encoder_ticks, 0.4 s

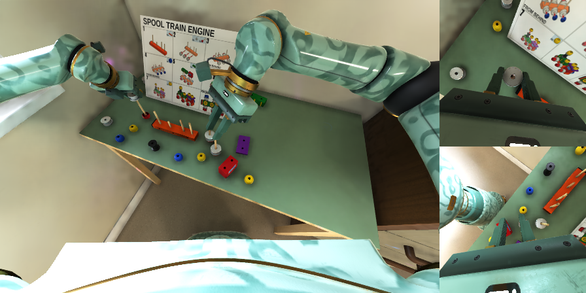R joints 97 26 -80 107 -101 90 -67, 423 11 178, -25 43 -87, 87 50 0, 27. L joints 101 57 -94 101 -137 75 30, 631 311 124, 50 1 -87, 2 -100 0, 37. Torso joints 212. Base. Camera 191 -1 488, 51 -1 -86, -1 -100 0
3153,2347,1140,3271,894,3075,1285,27,3196,2696,983,3194,490,2906,2392,37,212,0,0,2048

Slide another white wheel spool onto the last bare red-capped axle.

3152,2347,1140,3271,894,3075,1284,27,3182,2694,982,3189,482,2892,2401,27,212,0,0,2048
